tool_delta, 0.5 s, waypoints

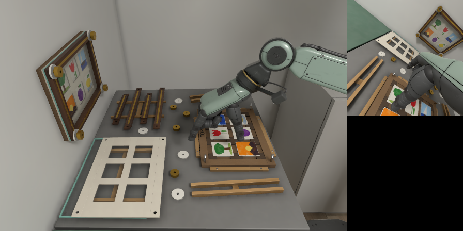R 97 444 516, -1 100 0, -100 -1 4, 81, tips 19 -12 148, 20 123 149, 8 53 89, -13 49 80. Base. Camera 1306, -2 58 81, 100 4 0

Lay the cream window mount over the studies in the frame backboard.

R508529492500500500473t500518501i500479501m500500499r500500500 B500500500
